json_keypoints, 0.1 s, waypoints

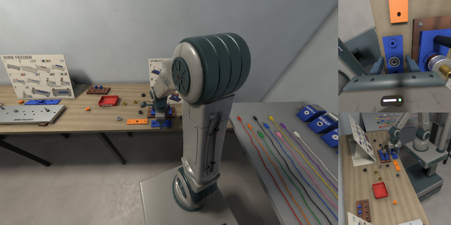R 412 26 13, 0 0 -100, 95 -31 0, 61. Camera -1 123 556, 64 -23 -73, -33 -94 0
{"arm": {"points": [412.4, 25.7, 133.1, 373.4, 38.1, 13.3, 450.6, 13.1, 13.0]}}

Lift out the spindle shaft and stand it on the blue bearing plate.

{"arm": {"points": [412.1, 25.9, 143.1, 373.5, 38.2, 23.0, 450.6, 13.1, 23.1]}}
